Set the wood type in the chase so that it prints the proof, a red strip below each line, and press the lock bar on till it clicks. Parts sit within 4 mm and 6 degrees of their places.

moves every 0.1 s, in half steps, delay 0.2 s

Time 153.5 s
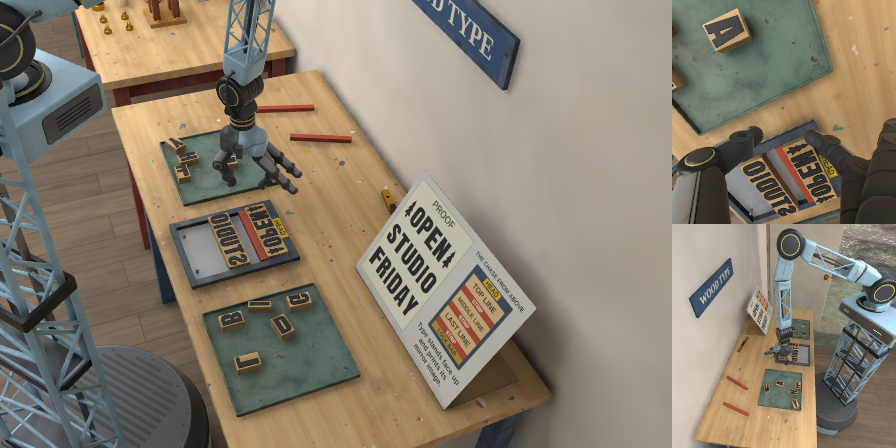C545 R462800590502600498599497487055t500460676i530624658m500538678r470623658e464616577

R519500522500514500500e459496559
R519498529501514498500e479500532
R519498531500516497500e525504466
R532498544500528500500e556518424
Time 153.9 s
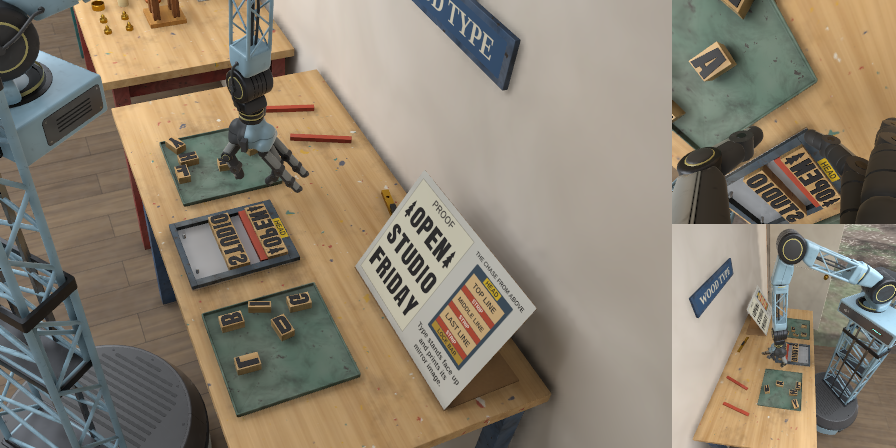C545 R466800597502600498596497473055t500460676i530623659m500538678r470623659e458616586

R546498562502540501500e557528423
R551498583502548501500e547540443
R555498590500552500500e531542468
R559498591501556498500
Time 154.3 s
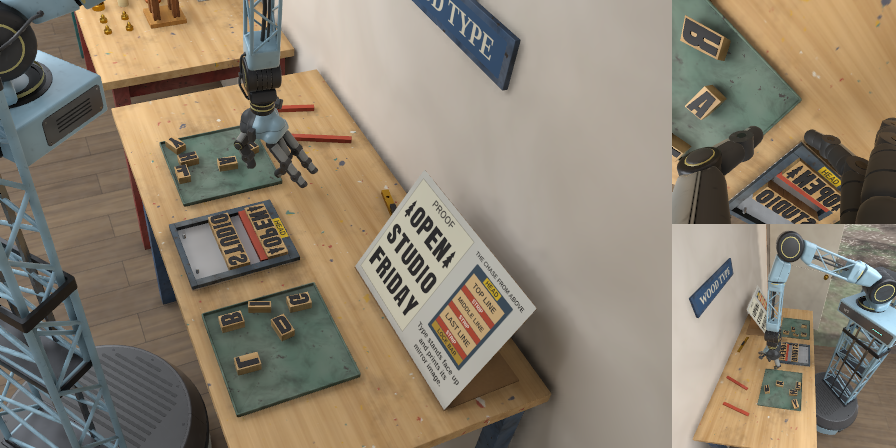C545 R473800607502600498588498452055t500460676i530623659m500538678r470623659e470622572

R560500590501556498500
R559498591501556498500
R558498593503556500500
R561498592503554500500
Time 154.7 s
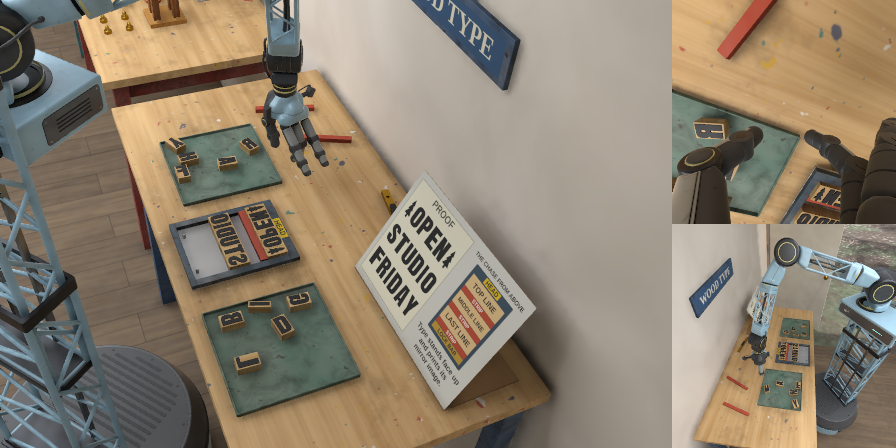C545 R486799627501600497561497421055t500460676i530623659m500538678r470623659e472632572

R560500590501554498500e486546542
R556500586502552497500
R547500577502546497500
R537506555501532498500
